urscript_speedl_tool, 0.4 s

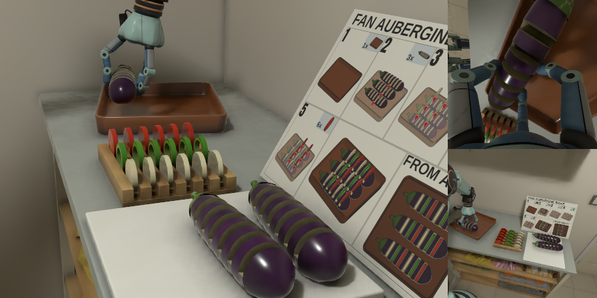R -192 270 1194, -25 97 -2, 96 25 12, 63, tips 0 -47 147, 29 17 146, -31 19 146. Base. Camera 346, 1 33 94, 100 -2 0

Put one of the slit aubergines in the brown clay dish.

speedl(in_tool([-0.004, 0.022, 0.085, 0.00, 0.00, 0.00]), a=5)
rq_move(169)
set_thumb([0.000, 0.000, 0.000])
set_index([0.000, 0.000, 0.000])
set_middle([0.000, 0.000, 0.000])
set_base([0.000, 0.000, 0.000])
